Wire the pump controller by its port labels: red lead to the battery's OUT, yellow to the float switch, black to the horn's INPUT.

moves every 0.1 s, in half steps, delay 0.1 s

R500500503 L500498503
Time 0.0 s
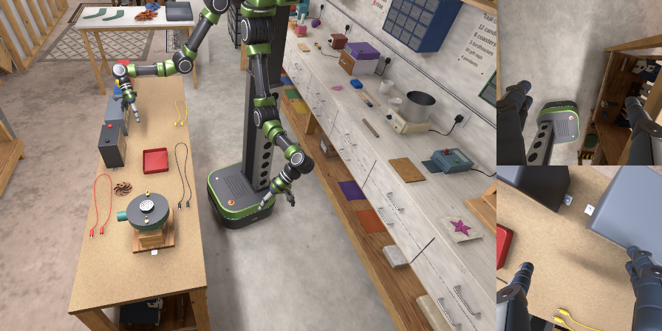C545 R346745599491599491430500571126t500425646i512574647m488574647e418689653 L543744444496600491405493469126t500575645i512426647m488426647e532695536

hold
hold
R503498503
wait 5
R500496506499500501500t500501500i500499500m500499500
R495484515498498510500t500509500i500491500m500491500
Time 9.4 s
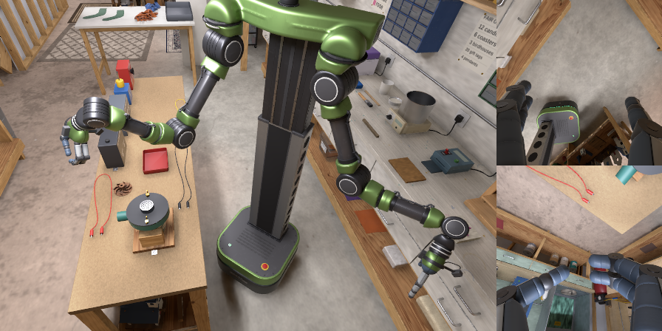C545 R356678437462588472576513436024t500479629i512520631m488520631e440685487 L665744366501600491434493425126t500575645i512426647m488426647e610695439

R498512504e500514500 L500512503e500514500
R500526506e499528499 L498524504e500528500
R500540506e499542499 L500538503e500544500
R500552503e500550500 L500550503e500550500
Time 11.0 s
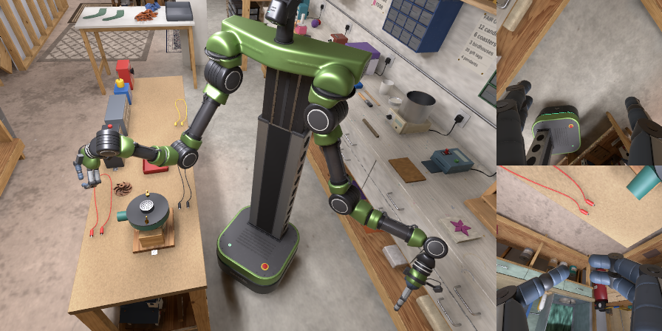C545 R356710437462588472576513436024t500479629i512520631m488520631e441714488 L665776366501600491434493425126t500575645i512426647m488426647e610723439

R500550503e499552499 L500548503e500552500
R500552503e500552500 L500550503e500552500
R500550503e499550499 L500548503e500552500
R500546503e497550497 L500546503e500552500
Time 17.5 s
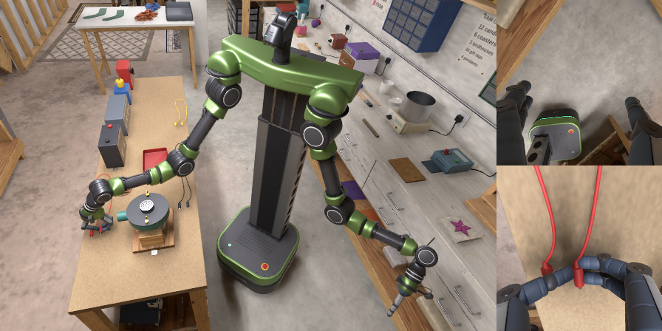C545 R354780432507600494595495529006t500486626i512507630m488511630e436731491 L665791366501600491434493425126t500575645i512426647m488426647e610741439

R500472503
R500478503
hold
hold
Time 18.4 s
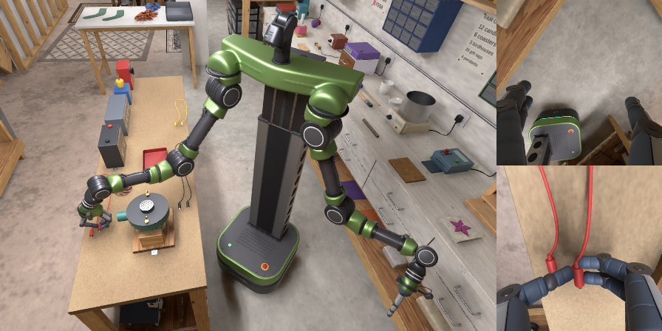C545 R354774432507600494595495529006t500486626i512507630m488511630e435731491 L665791366501600491434493425126t500575645i512426647m488426647e610741439

R492418529488506519500
R486400548482512527500
R481390563482516530500
R478388574482522530500
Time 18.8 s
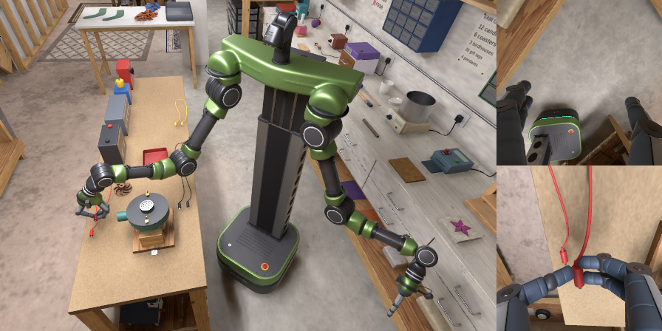C545 R352760436495599487596509525006t500486626i512507630m488511630e438734495 L665791366501600491434493425126t500575645i512426647m488426647e610741439

R475390580484526530500
R477400588486530526500
R478408598489532524500
R481420610491534519500
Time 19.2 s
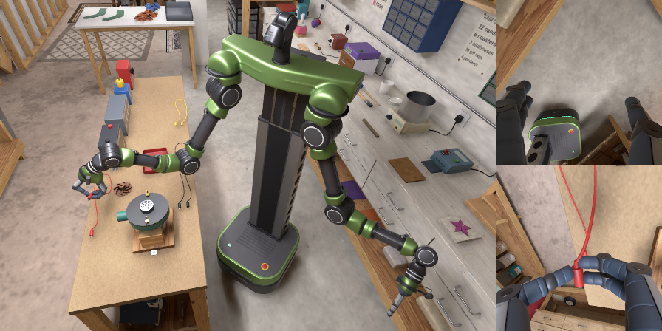C545 R347742450475595480596527508006t500486626i512507630m488511630e441738501 L665791366501600491434493425126t500575645i512426647m488426647e610741439

R483432618492534518500
R487444625494536514500
R491454630494538511500
R494462633495538507500
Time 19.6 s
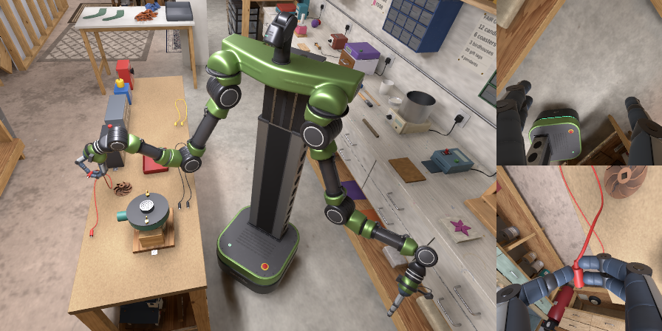C545 R344730470462590482592537487006t500486626i512507630m488511630e442740506 L665791366501600491434493425126t500575645i512426647m488426647e610741439

R495470634496538504500
R497476636496538504500
R501482637496540501500
R505490639494540500500
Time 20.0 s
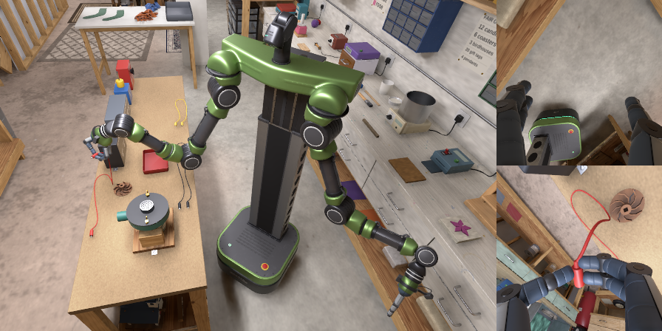C545 R343725490456589487587538468006t500486626i512507630m488511630e442741513 L665791366501600491434493425126t500575645i512426647m488426647e610741439

R509494638493540498500
R516502637494540497500
R523508636493542495500
R532518630492542494500
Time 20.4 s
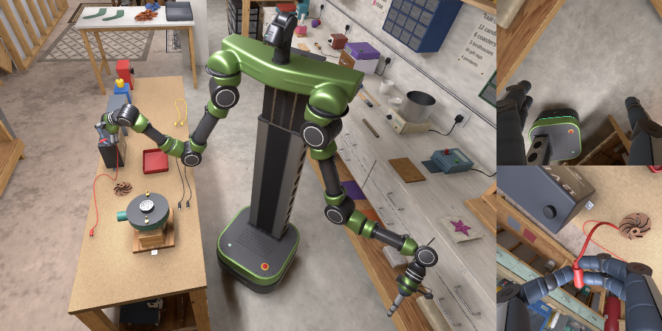C545 R345724517454589495575536444006t500486626i512507630m488511630e443742519 L665791366501600491434493425126t500575645i512426647m488426647e610741439

R541528628489542494500
R547540623489542494500
R551552616489542491500
R553564609486542488500
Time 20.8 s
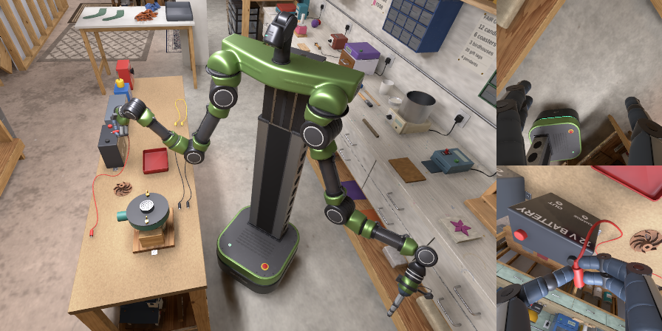C545 R352729539457590500560529425006t500486626i512507630m488511630e446745526 L665791366501600490434493425126t500575645i512426647m488426647e610741439

R551576600487544485500
R547588590487542482500
R544600579485540478500
R538612568487536474500
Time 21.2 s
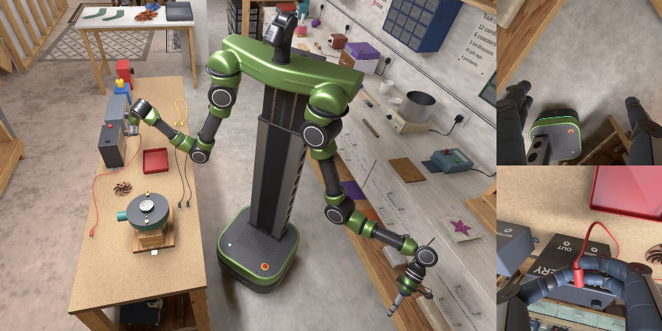C545 R361743555465594502541517411006t500486626i512507630m488511630e453747530 L665791366501600491434493425126t500575645i512426647m488426647e610741439

R531618558487532471500
R512620546489524467500
R491612535492516467500
R468582518496508474500
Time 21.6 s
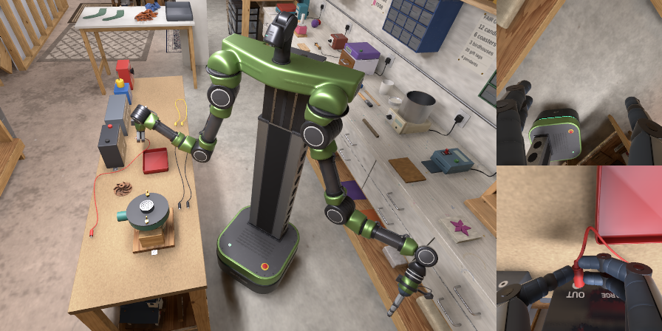C545 R365763565483598500526504404006t500486626i512507630m488511630e456748532 L665791366501600491434493425126t500575645i512426647m488426647e610741439

R457550504496504484500
R465520497
hold
hold
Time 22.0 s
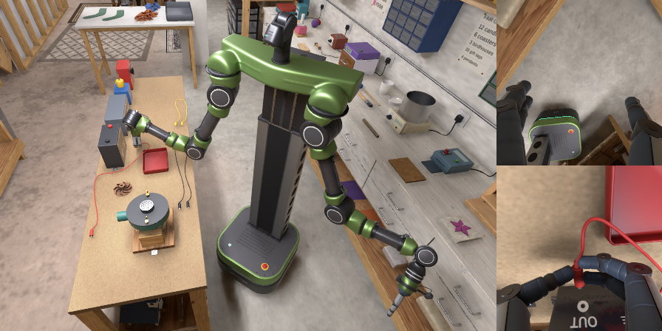C545 R359772565492600498524500403006t500486626i512507630m488511630e448745534 L665791366501600491434493425126t500575645i512426647m488426647e610741439

hold
hold
hold
R487502498t500512494i500490494m500490494
R473502495501500501500i500489494m500489494
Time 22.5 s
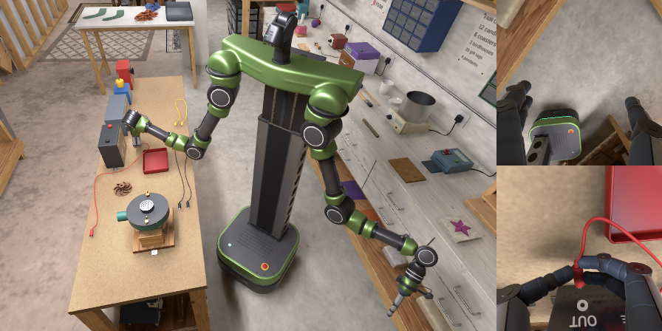C545 R359772565492600498524500403006t500486626i512507630m488511630e448745534 L665791366501600491434493425126t500575645i512426647m488426647e610741439

R462502491t500512493
R459502491500500503500
R464502493
R468500494
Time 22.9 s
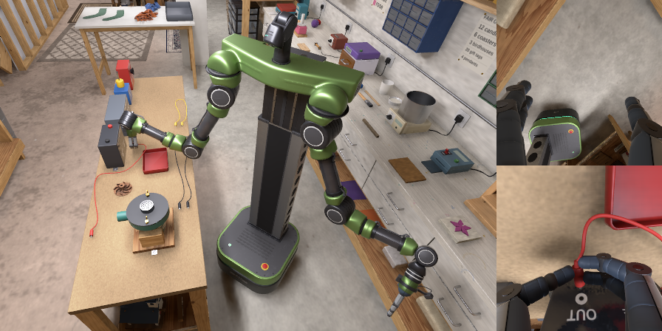C545 R354772564491600499524501403006t500486626i512507630m488511630e444743534 L665791366501600491434493425126t500575645i512426647m488426647e610741439

R473500495
R478498496
R482500498
R482498498
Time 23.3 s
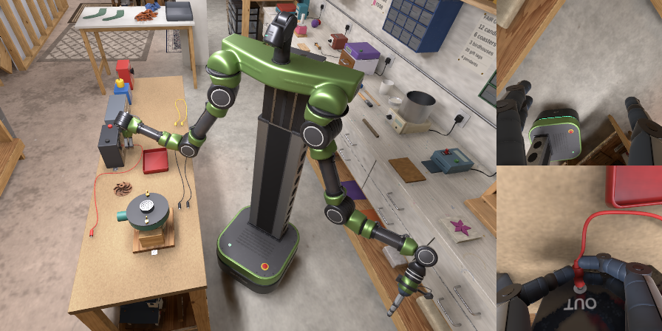C545 R349773563491600498524500403006t500486626i512507630m488511630e440741534 L665791366501600491434493425126t500575645i512426647m488426647e610741439

R478498496
R478498496
R480498496
hold
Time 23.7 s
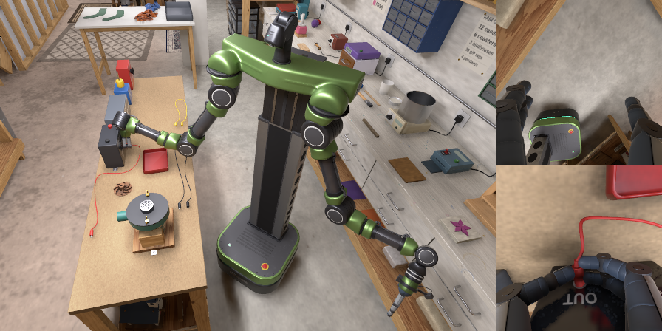C545 R347772562491600498524500403005t500487626i512507630m488511630e438740534 L666791366500600490434493425126t500575645i512426647m488426647e610741439

hold
hold
R493500501
R500500503
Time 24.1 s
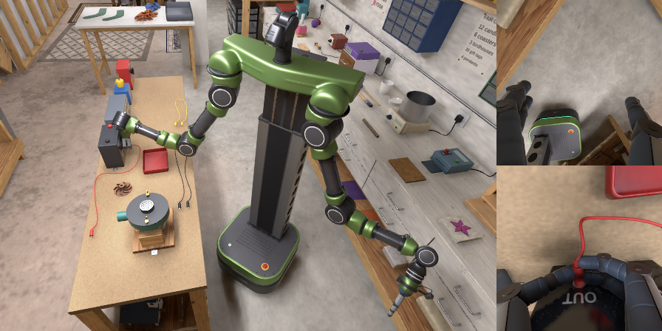C545 R347772562491600498523500403005t500487626i512507630m488510630e437740534 L666791366500600490434493425126t500575645i512426647m488426647e610741439

R503500503
R504500504
hold
R503500503
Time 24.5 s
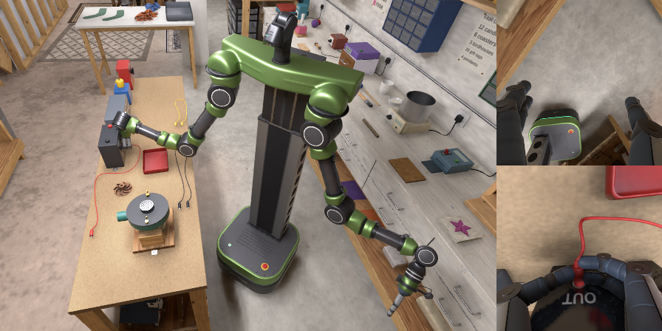C545 R347772562491600498524500403005t500486626i512507630m488510630e438740534 L665791366501600490434493425126t500575645i512426647m488426647e610741439

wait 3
R501500501i500489493
Rt500508496i500494496m500494496
Rt500499501i500505499m500503499
Rt500493503i500512500m500509500
R501500501t500492503i500512500m500509500
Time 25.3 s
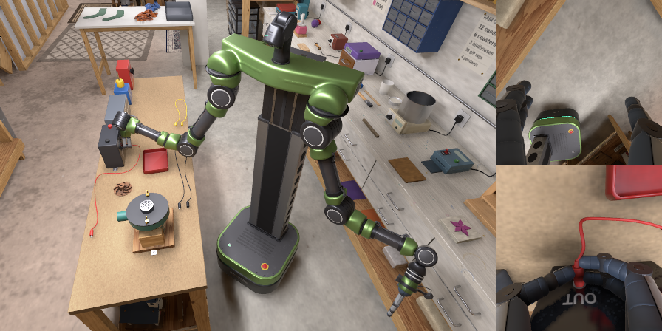C545 R347772562491600498524501403007t500486627i512508630m488512630e438740534 L665791366501600491434493425126t500575645i512426647m488426647e610741439

Rt500492503i500511501m500507501
Rt500497501i500505501
Ri500501500m500501500
R506492503t500501500
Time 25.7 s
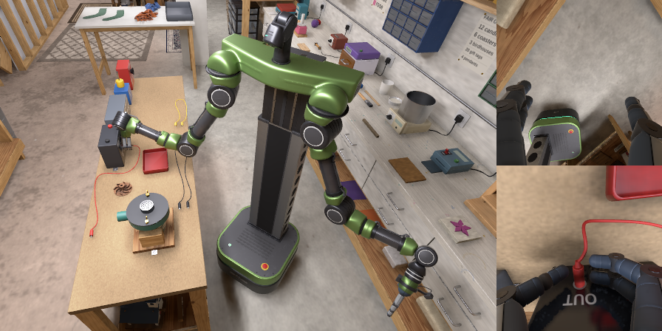C545 R347773562491600498524500403026t500478630i512521631m488520630e438740534 L665791366501600491434493425126t500575645i512426647m488426647e610741439

R515482505
R532462503501498504500
R547442495502498511500
R552432468505492523500
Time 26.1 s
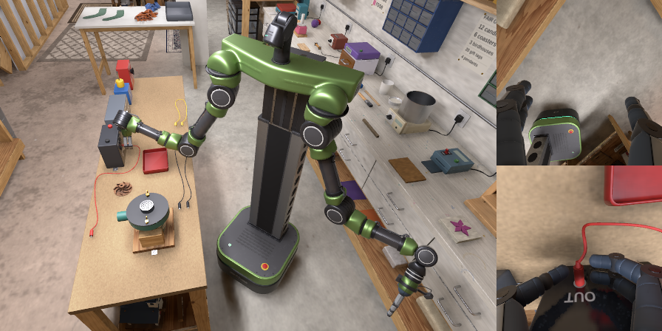C545 R349770563490600498524501403025t500479630i512521630m488520630e440741534 L665791366501600491434493425126t500575645i512426647m488426647e610741439

R546436429506482530500
R539448394508472536500
R534462374510466534500
R533476367510462532500
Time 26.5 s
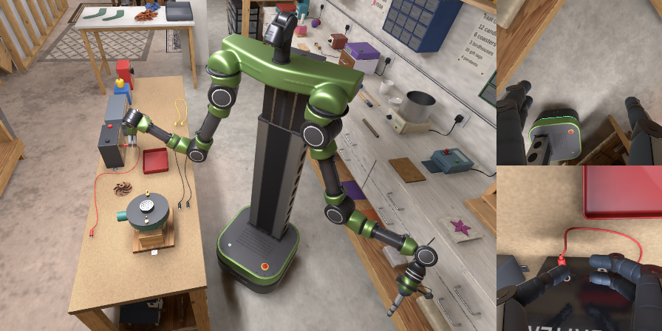C545 R357759553474597500532509406025t500479630i512521630m488520630e452747530 L665791366501600490434493425126t500575645i512426647m488426647e610741439

R530484367509458527500
R526490365507454523500
R520492365508450517500
R513496366509448510500
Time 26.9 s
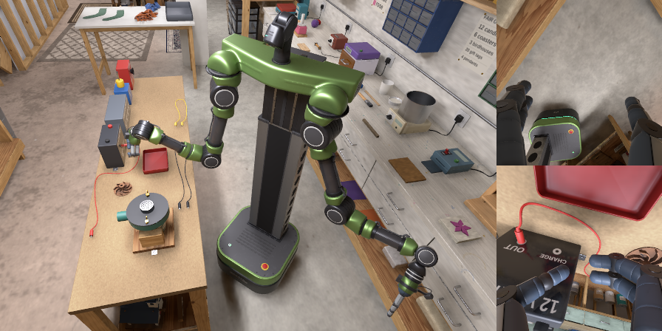C545 R362755529458591498551522417024t500479630i512521630m488520630e468751525 L665791366501600491434493425126t500575645i512426647m488426647e610741439

R506498364511444506500
R498500364511444503500
R492500364511442501500
R485500365513444496500
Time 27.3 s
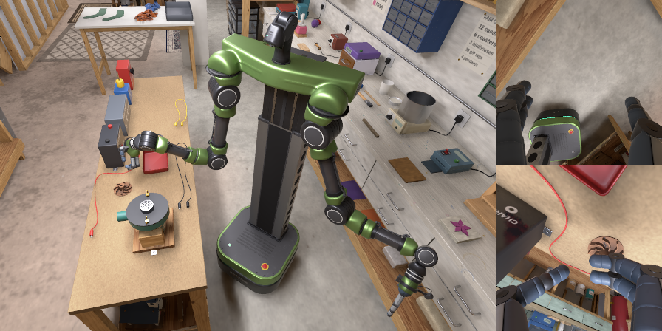C545 R363755505456589490573530438024t500479630i512521630m488520630e473751523 L665791366501600491434493425126t500575645i512426647m488426647e610741439

R478502366513444494500
R469502365515446492500
R465504367513446491500
R461504368512448489500
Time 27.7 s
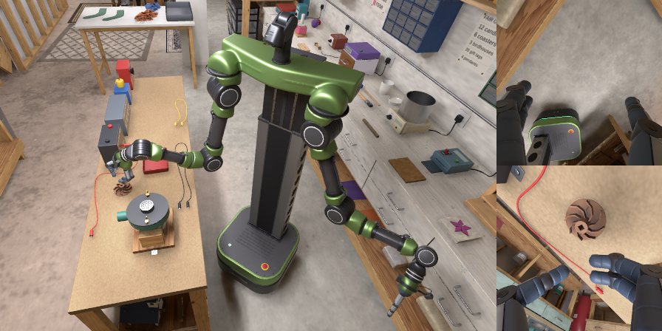C545 R360755481463591485590531468024t500479630i512521630m488520630e465750518 L665791366501600491434493425126t500575645i512426647m488426647e610741439

R459504369510450488500
R455508370511452485500
R452510370511454482500
R454514372512456478500
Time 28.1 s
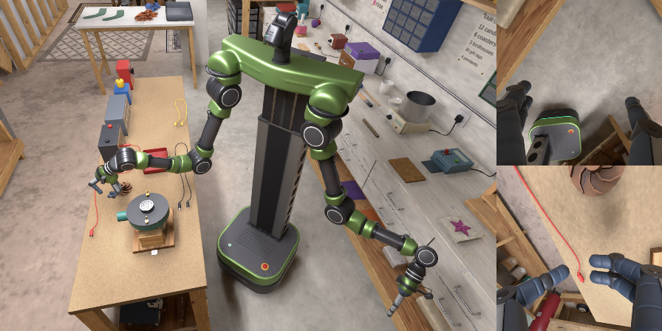C545 R353756458475595483597526499024t500479630i512521630m488520630e451745508 L665791366501600491434493425126t500575645i512426647m488426647e610741439

R456520375514462474500
R464530389516470470500
R474540412517480468500
R486546443515488472500
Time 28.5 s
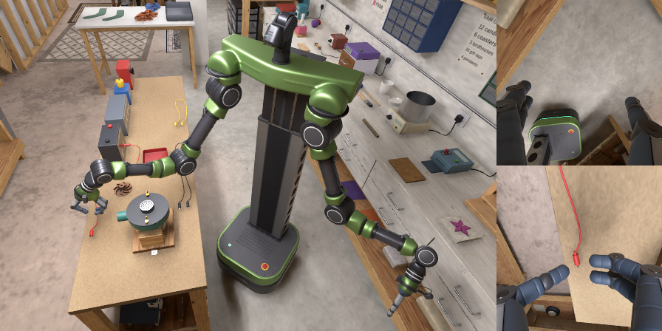C545 R346760436493599487597510524024t500479630i512521630m488520630e435732494 L665791366501600491434493425126t500575645i512426647m488426647e610741439

R491550473511494482500
R498542491506498492500
R500526500
R500510503
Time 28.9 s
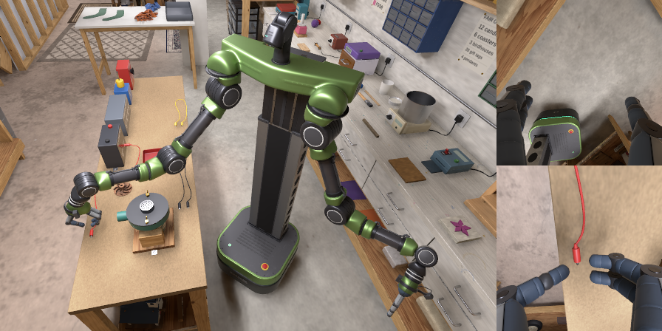C545 R345768429506600495595495529024t500479630i512521630m488520630e427722487 L665791366501600491434493425126t500575645i512426647m488426647e610741439

hold
hold
hold
R498520504499500499500
R496540504497502497500
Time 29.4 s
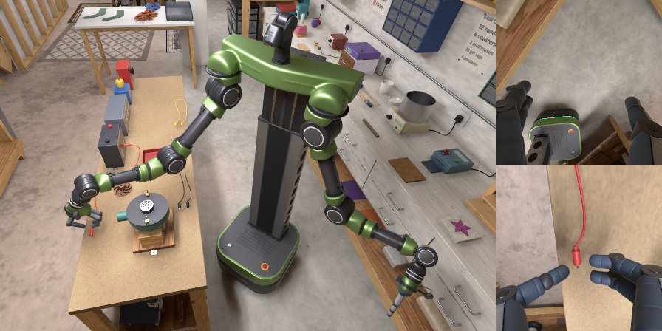C545 R344770429506600496596495529024t500479630i512521630m488520630e427722487 L665791366501600491434493425126t500575645i512426647m488426647e610741440

R496556504
R497556503
R500548503
R501538501
